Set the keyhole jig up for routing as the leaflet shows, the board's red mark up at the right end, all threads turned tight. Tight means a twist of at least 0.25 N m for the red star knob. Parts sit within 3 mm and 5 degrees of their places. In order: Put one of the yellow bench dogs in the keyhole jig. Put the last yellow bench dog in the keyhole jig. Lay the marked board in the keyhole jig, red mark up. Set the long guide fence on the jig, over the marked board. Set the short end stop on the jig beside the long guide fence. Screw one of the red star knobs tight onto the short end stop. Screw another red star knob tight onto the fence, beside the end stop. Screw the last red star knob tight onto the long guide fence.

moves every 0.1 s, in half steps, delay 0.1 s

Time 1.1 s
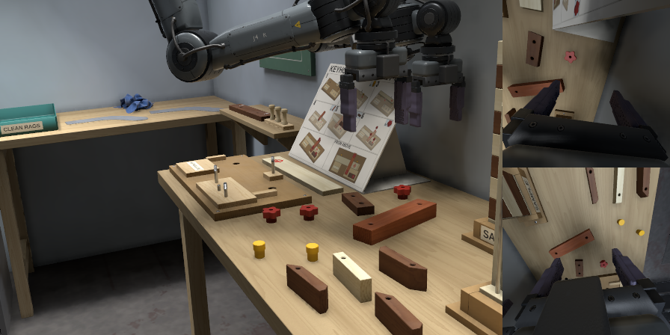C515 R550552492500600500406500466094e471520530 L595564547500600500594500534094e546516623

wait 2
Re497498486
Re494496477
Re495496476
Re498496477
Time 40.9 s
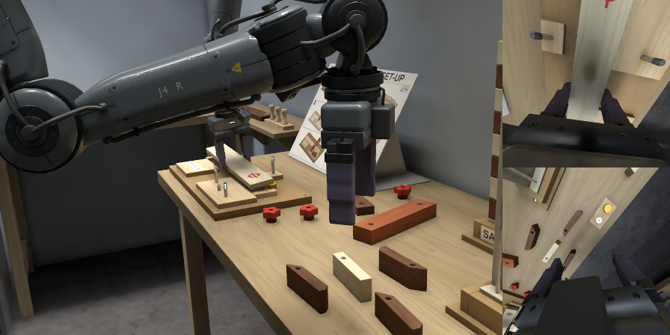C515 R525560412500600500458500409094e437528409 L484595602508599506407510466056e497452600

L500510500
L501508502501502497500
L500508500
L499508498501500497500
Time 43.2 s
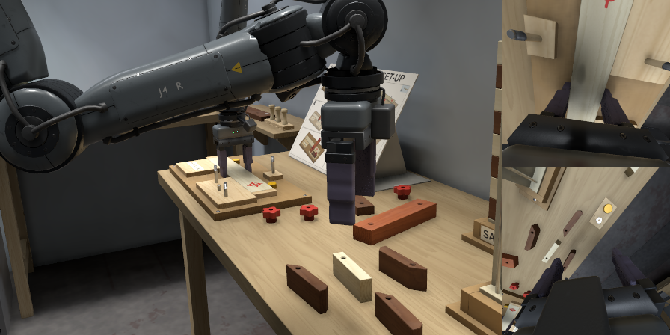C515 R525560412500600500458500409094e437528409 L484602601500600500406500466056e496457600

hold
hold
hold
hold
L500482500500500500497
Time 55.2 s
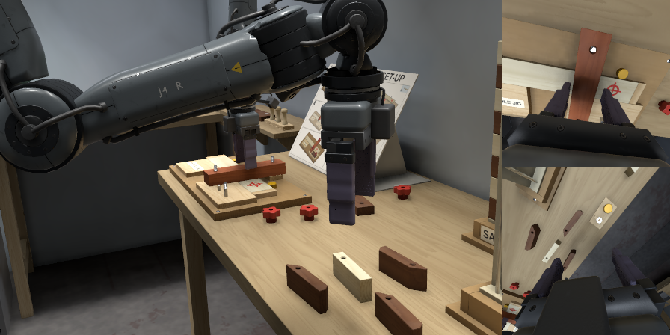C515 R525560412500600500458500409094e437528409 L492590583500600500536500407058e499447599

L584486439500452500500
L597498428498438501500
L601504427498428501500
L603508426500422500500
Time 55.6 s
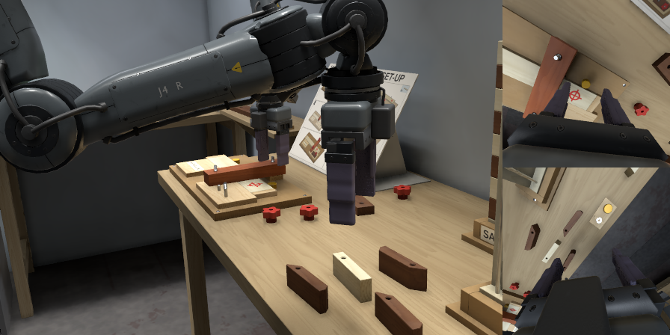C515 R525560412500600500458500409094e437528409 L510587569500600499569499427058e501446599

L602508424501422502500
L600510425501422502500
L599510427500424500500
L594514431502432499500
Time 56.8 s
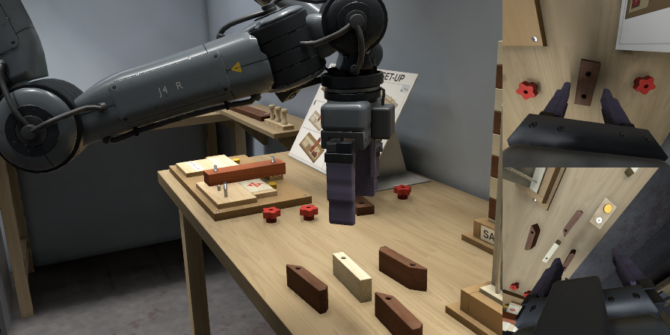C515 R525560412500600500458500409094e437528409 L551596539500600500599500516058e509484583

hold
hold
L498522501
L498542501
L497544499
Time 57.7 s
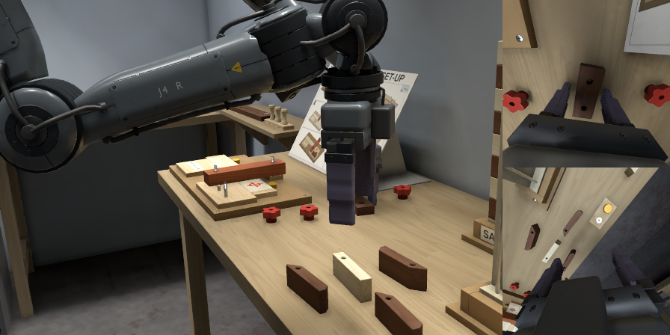C515 R525560412500600500458500409094e437528409 L550606539500600500599500516058e508490580

L500502500500500500460
L500500500500500500462
hold
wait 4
L498480501
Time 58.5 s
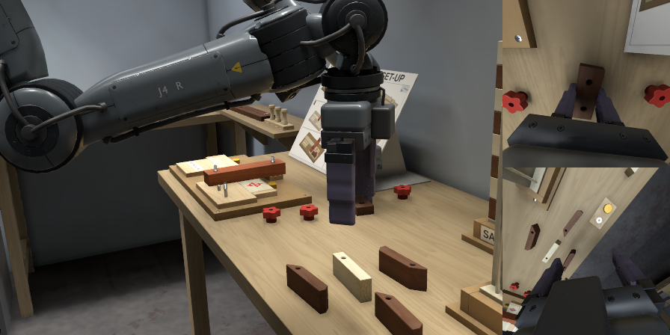C515 R525560412500600500458500409094e437528409 L550606540500600500599500516037e508490580

L492458503
L467446510500498500500
L436444513500496500500
L403452521500494500500
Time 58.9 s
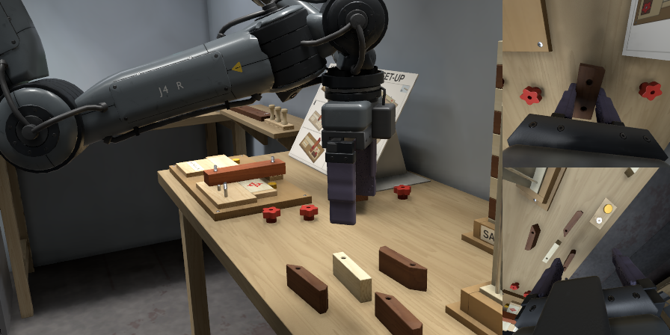C515 R525560412500600500458500409094e437528409 L545597541500600500598500517037e507484585

L382462526500490500500
L367472527498490501500
L363478527498490501500
L365480528498490501500
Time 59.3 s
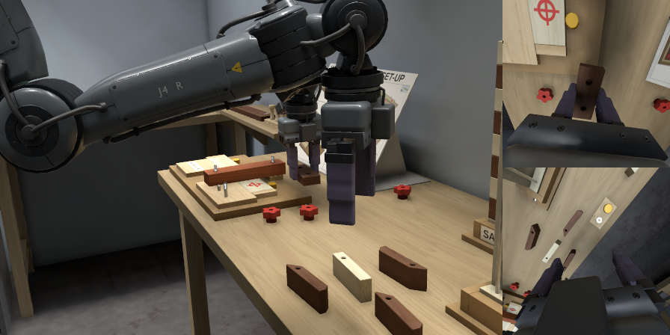C515 R525560412500600500458500409094e437528409 L519589546501600500597499524037e502467595

L368480529500490500500
L370484529500490500500
L376490527500490500500
L399500522
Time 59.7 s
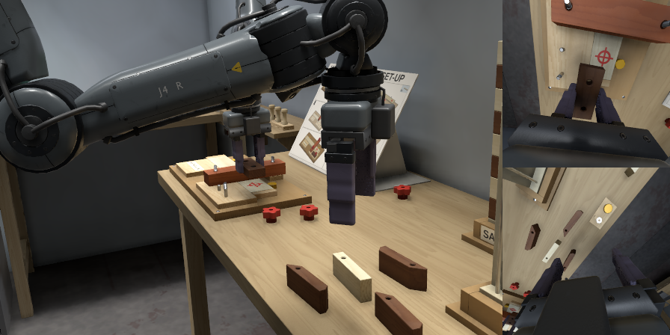C515 R525560412500600500458500409094e437528409 L490585553500600500595499532037e500454599

L429510515498498501500
L462518507498498501500
L488518502
hold
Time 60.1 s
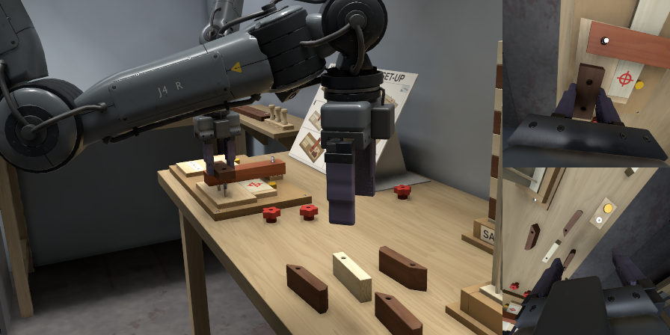C515 R525560412500600500458500409094e437528409 L476587556500600500594500534037e498455600

L504504499
hold
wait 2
L500502500
L500506500
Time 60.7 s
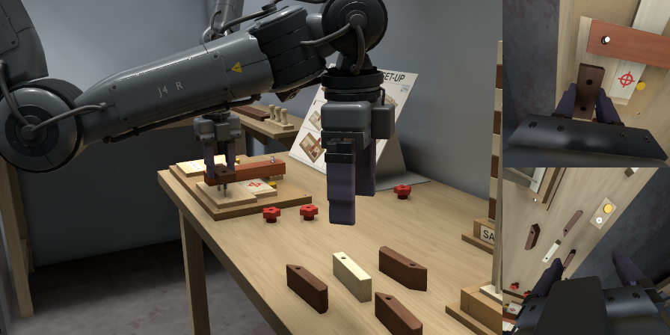C515 R525560412500600500458500409094e437528409 L477588556500600500594500534037e497457600

L500510500
L500510500
L500510500
L500510500
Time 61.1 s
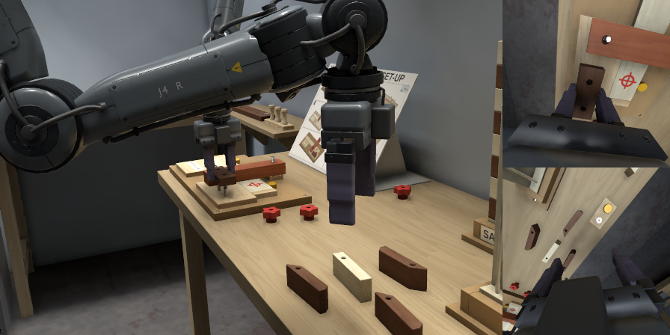C515 R525560412500600500458500409094e437528409 L477590556500600500594500534037e496459600

L500510500
L500508500
L500508500
L500510500
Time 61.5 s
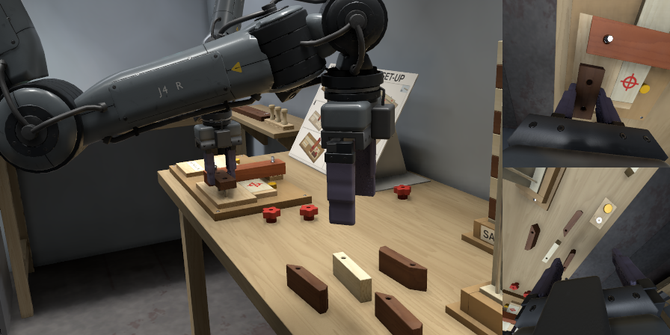C515 R525560412500600500458500409094e437528409 L477592556500600500594500534037e496460600

L500510500
L500510500
L500510500
L500510500
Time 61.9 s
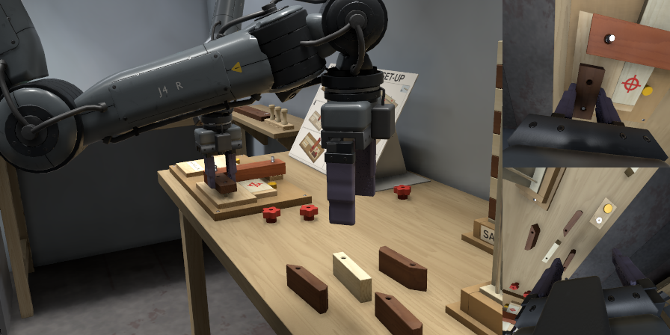C515 R525560412500600500458500409094e437528409 L477595556500600500594500534037e495463600

L500510500
L500510500
L500510500
L500510500
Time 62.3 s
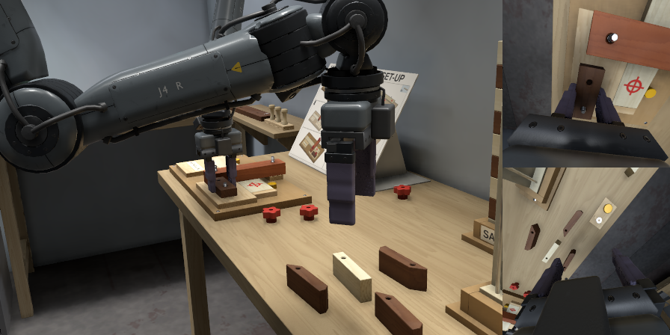C515 R525560412500600500458500409094e437528409 L477597556500600500594500534037e494465599

L500506500
L500502500
hold
hold
L500502500500500500513
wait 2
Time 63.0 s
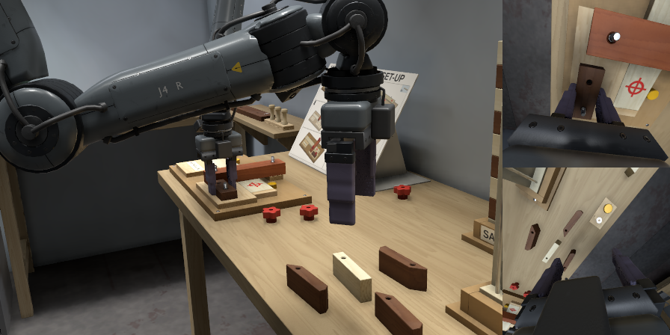C515 R525560412500600500458500409094e437528409 L477598555500600500594500534037e494466599

hold
hold
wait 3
L500478500
L503456497500496500506
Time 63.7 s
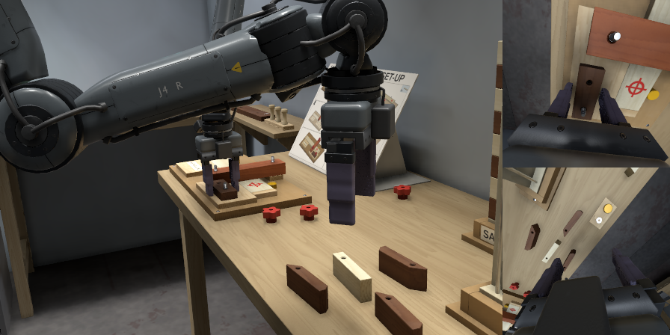C515 R525560412500600500458500409094e437528409 L477599555500600500594500534050e494466599

L515444484500482500500
L533446462500464500500
L558460436500442500500
L578480416500426500500
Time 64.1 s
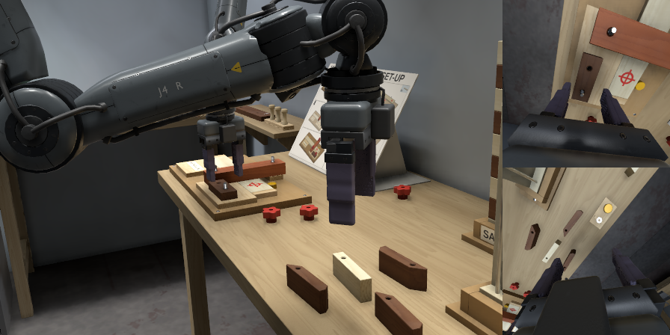C515 R525560412500600500458500409094e437528409 L480588551500600500588500547056e497458599

L584502405501420502500
L582518410501422502500e510598469
L562532432500442500500
L539542460500464500500
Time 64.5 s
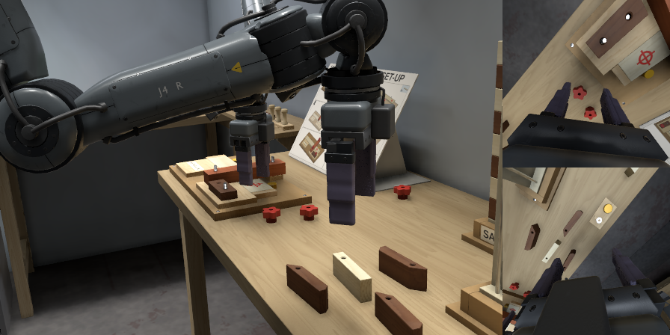C515 R525560412500600500458500409094e437528409 L498587532500600500549500587056e499471595

L515536484500482500500
L504524494
L499512503
L498504501
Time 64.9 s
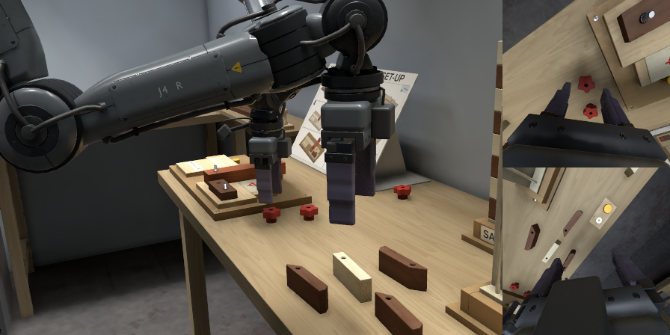C515 R525560412500600500458500409094e437528409 L503594527500600500533500594056e499482591

hold
L500502500
hold
hold
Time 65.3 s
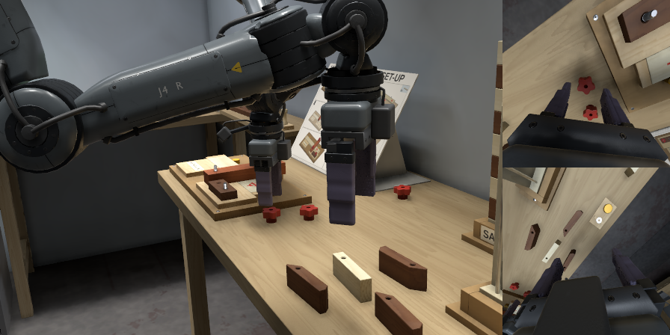C515 R525560412500600500458500409094e437528409 L503595527500600500533500594056e499482591

hold
L500518500
L500536500
L499538498
L500528500500500500460
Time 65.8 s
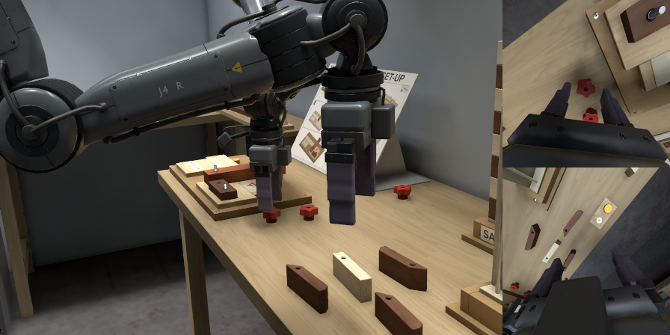C515 R525560412500600500458500409094e437528409 L503599527500600500533500594056e498484590

L501518502500498500460
L500510500500500500460
hold
L500500500500500500460
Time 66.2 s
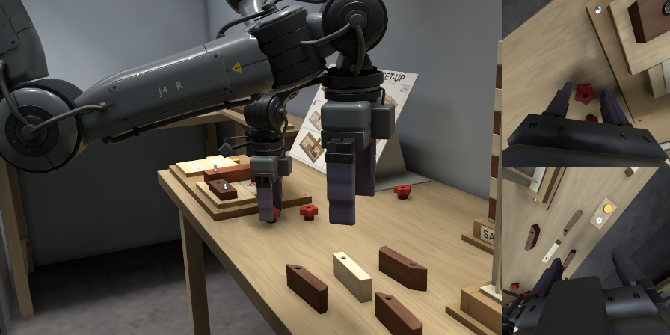C515 R525560412500600500458500409094e437528409 L503604527500600500533500594047e497487589

L500498500500500500490
L500498500500500500490
L500500500500500500490
hold
L500500500
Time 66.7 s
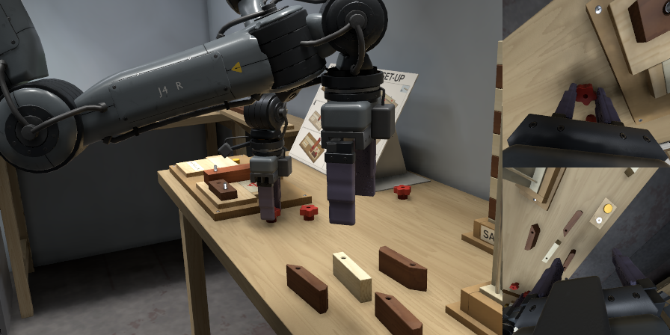C515 R525560412500600500458500409094e437528409 L503604527500600500533500594036e497487589

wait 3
L500480500
L499458503500496500500
L490436512502478499500
L477424523500458500500
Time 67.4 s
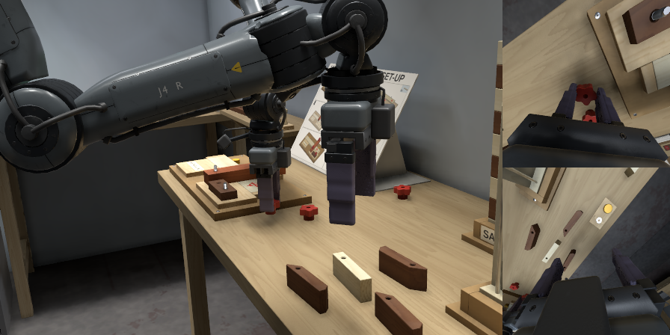C515 R525560412500600500458500409094e437528409 L503597527500600500530500595036e498484590

L457430539500440500500
L441446554500430500500
L425466568499426503500
L419482575498430501500
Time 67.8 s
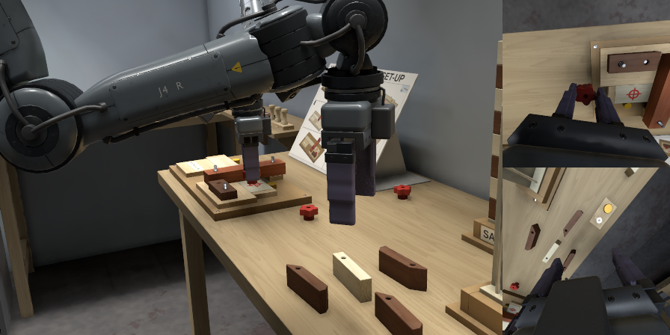C515 R525560412500600500458500409094e437528409 L492583537500600500484500599036e498467597

L432500563500448500500
L453514545500470500500
L476520522500488500500
L493516509
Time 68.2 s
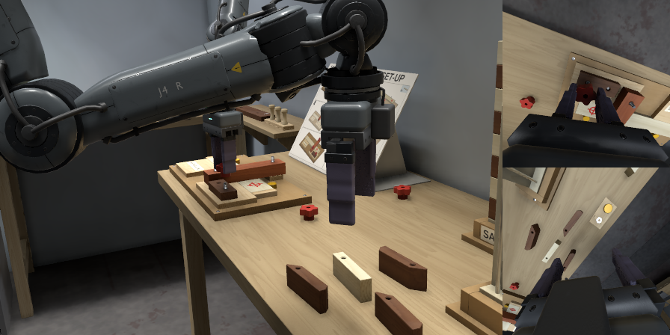C515 R525560412500600500458500409094e437528409 L479584549500600500452500588036e498456599

L498510501500500500500
L500506500
hold
hold
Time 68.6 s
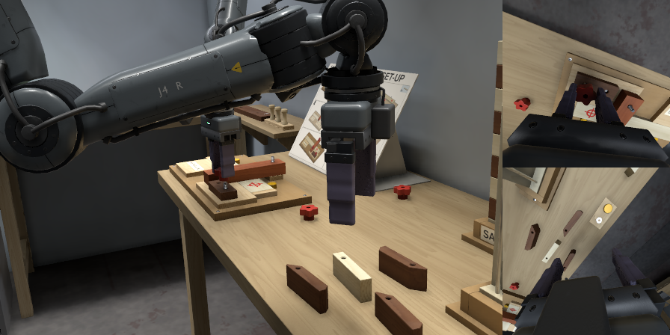C515 R525560412500600500458500409094e437528409 L478586550500600500452500588036e497458599

hold
L500502500
L499506498
L499508498
L500510500
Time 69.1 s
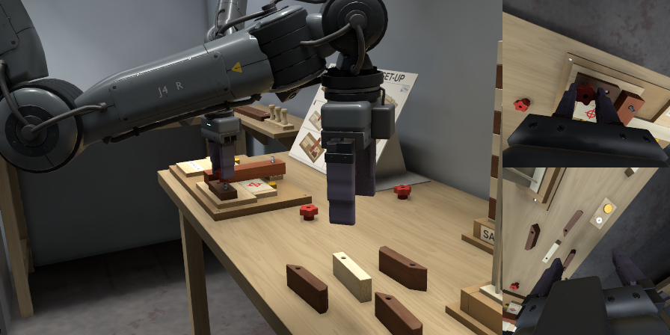C515 R525560412500600500458500409094e437528409 L478587549500600500452500588036e497459599

L500510500
L500510500
L497512499
L497510499
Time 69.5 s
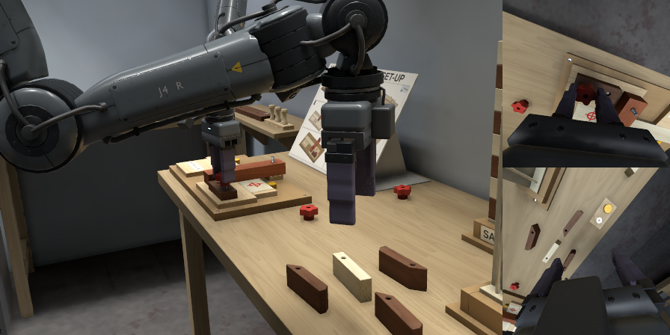C515 R525560412500600500458500409094e437528409 L479589550500600500452500588036e496461599

L497508499
hold
L497502499500500500500
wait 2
L500502500500528500500
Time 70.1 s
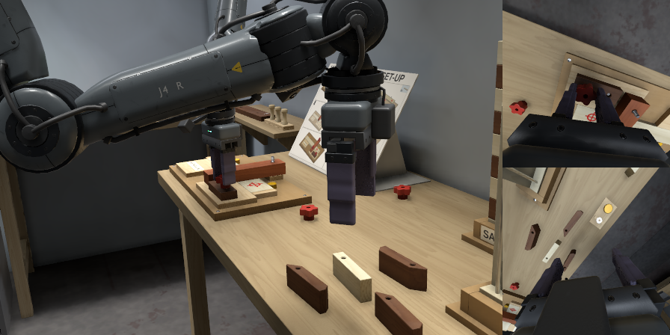C515 R525560412500600500458500409094e437528409 L479590550500600500452500588036e496462599

L501502502500558500500
L503502501500584500500
L503502501500602500500
L502502499500608500500
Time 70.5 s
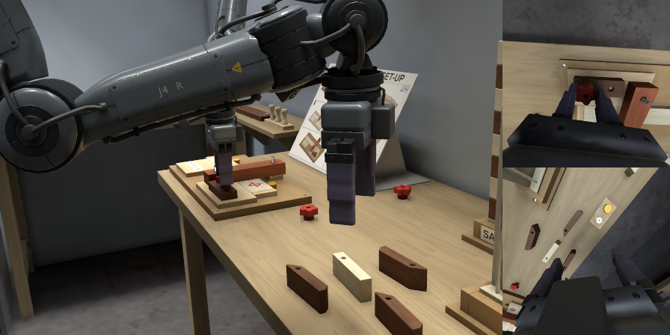C515 R525560412500600500458500409094e437528409 L479590550500600500488500599036e496462599

L502502499500604500500
L502502499500580500500
L502502499500552500500
L502502499500540500500
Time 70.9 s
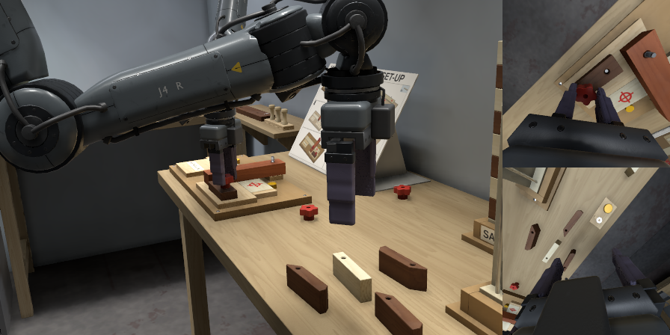C515 R525560412500600500458500409094e437528409 L479590550500600500556500583036e496462599

L502502499500536500500
L502502499500536500500
L502502499500538500500
L502502499500538500500
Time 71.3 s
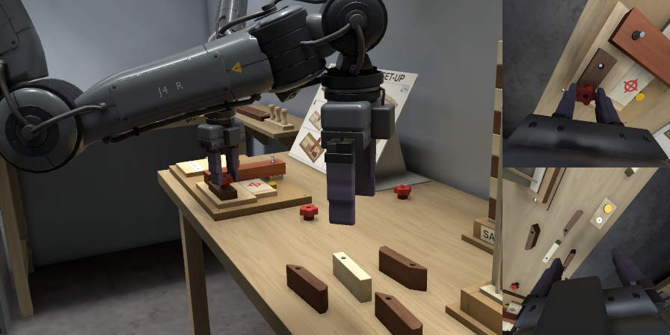C515 R525560412500600500458500409094e437528409 L479590550500600500577500564036e496462599

L502502499500536500500
L502502499500536500500
L502502499500536500500
L502502499500536500500
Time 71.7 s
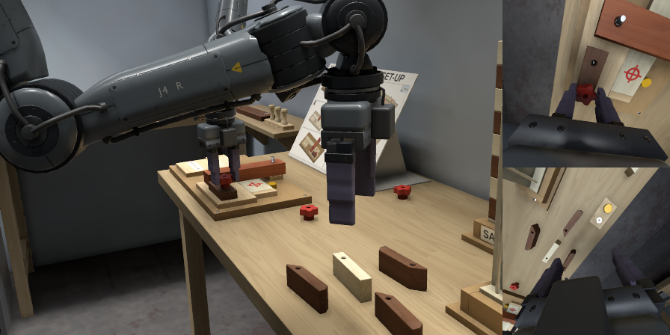C515 R525560412500600500458500409094e437528409 L479590550500600500592500540036e496462599

L502502499500538500500
L500502500500538500500
L500502500500536500500
L500502500500536500500
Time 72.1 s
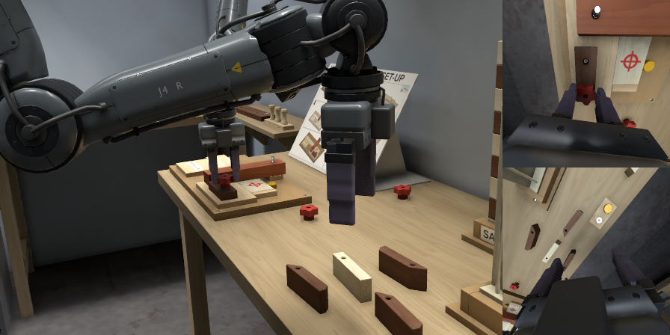C515 R525560412500600500458500409094e437528409 L479591550500600500599500514036e496462599

L500502500500538500500
L500502500500538500500
L500502500500542500500
L500502500500566500500
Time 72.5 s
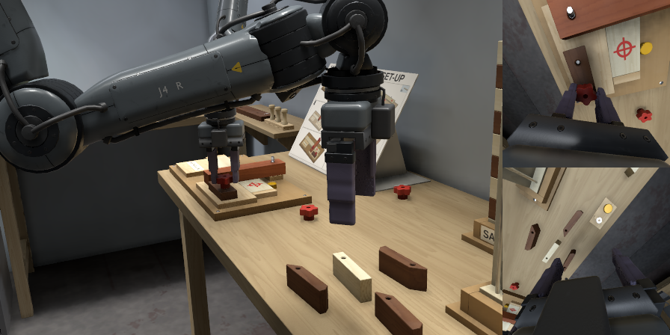C515 R525560412500600500458500409094e437528409 L479591549500600500599500486036e496462599

L499502498502594499500
L499502498502608499500
L499502498500610500500
L499502498500608500500
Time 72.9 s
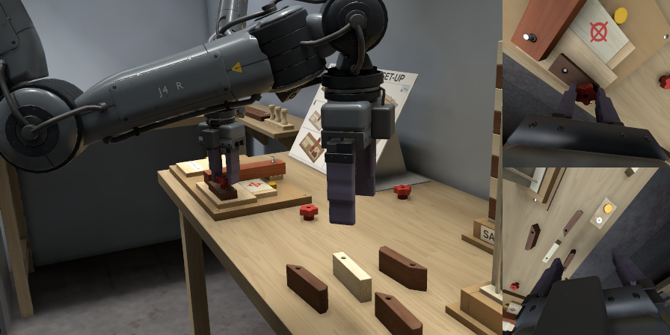C515 R525560412500600500458500409094e437528409 L479591549500600500572500430036e496462599

L500502500500604500500
L500502500500580500500
L500502500500552500500
L500502500500538500500
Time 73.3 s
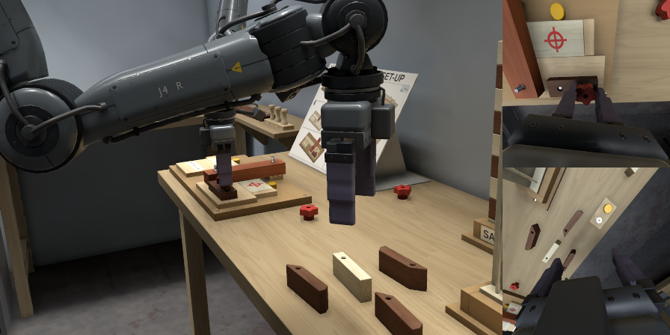C515 R525560412500600500458500409094e437528409 L479591549500600500507500400036e496462599

L500502500500536500500
L500502500500536500500
L500502500500542500500
L498502501500566500500
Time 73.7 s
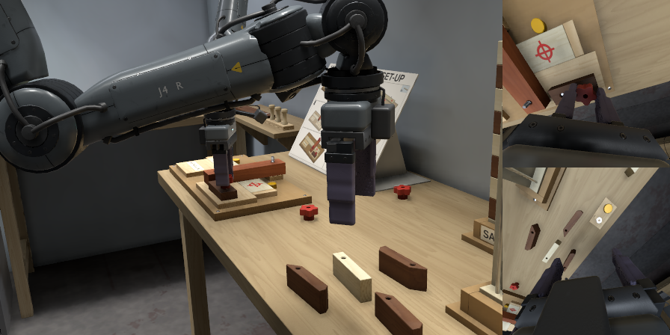C515 R525560412500600500458500409094e437528409 L479591549500600500479500402036e496462599

L498502501500594500500
L498502501502606499500
L499502503502606499500
L499502503500592500500
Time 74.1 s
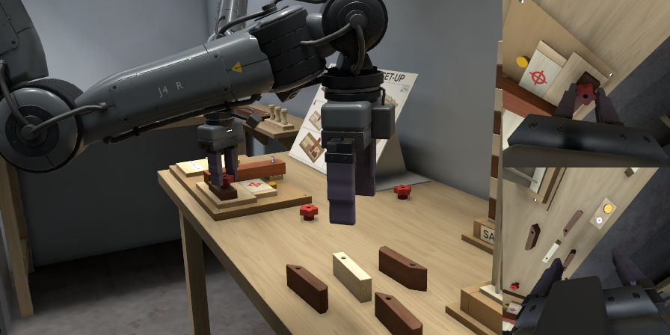C515 R525560412500600500458500409094e437528409 L479591549500600500425500433036e496462599

L501502502500572500513
L501502502502540499500
L501502502502514499500
hold
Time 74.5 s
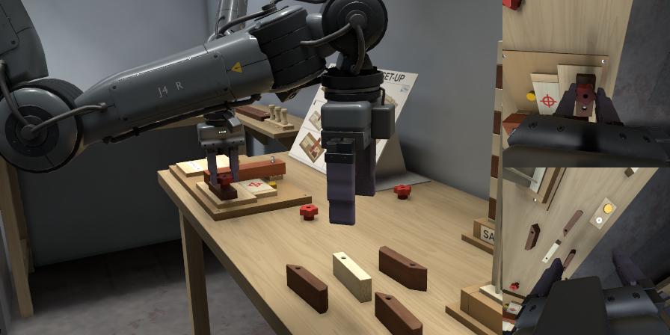C515 R525560412500600500458500409094e437528409 L479591549500600500402500480036e496462599

hold
L500502500
L500500500500494500500
L502500499500468500500
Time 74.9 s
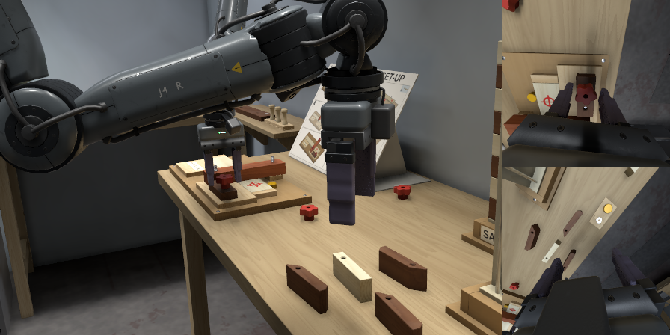C515 R525560412500600500458500409094e437528409 L479591549500600500402500482049e496463599

L502500499500440500500
L502500499500412500500
L500500500500392500500
L501500502500386500500
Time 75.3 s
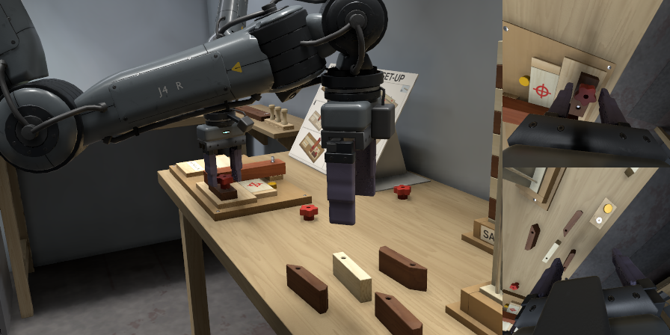C515 R525560412500600500458500409094e437528409 L479591549500600500418500443049e496462599

L501500502500384500500
L500500500500384500500
L499500498499384498500
L500500500499384498500
